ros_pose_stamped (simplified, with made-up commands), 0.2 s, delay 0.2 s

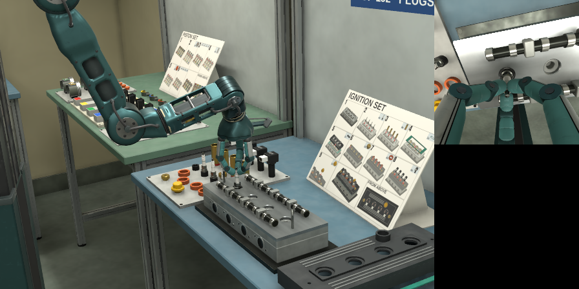R 480 103 117, -1 0 -100, -41 -91 1, 5, tips 0 -9 150, 9 5 150, -12 7 151. Base. Camera 180 -1392 715, 16 93 -33, 98 -18 -6
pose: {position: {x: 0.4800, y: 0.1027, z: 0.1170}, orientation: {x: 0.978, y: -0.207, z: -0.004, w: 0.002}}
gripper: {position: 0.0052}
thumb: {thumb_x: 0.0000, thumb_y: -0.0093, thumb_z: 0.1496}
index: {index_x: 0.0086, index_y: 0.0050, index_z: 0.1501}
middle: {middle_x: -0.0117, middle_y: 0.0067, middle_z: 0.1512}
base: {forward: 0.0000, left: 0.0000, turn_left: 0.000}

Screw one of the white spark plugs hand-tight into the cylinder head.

pose: {position: {x: 0.4794, y: 0.1042, z: 0.1180}, orientation: {x: 0.868, y: -0.497, z: 0.001, w: 0.000}}
gripper: {position: 0.0000}
thumb: {thumb_x: 0.0000, thumb_y: -0.0090, thumb_z: 0.1492}
index: {index_x: 0.0073, index_y: 0.0041, index_z: 0.1488}
middle: {middle_x: -0.0104, middle_y: 0.0056, middle_z: 0.1500}
